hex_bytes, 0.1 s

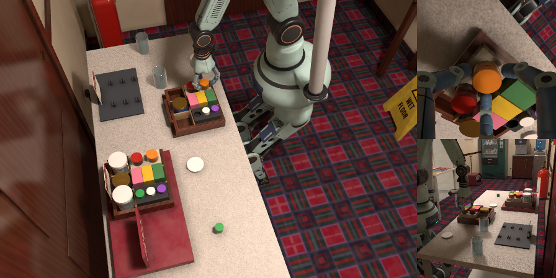R -23 1169 1054, 3 100 1, 45 0 -89, 45, tips 0 -31 146, 26 15 146, -27 15 146. Base. Camera 1260, 0 83 55, 100 0 0

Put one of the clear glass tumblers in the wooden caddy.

8008008008008008009D1800800800800800800800800800800800800
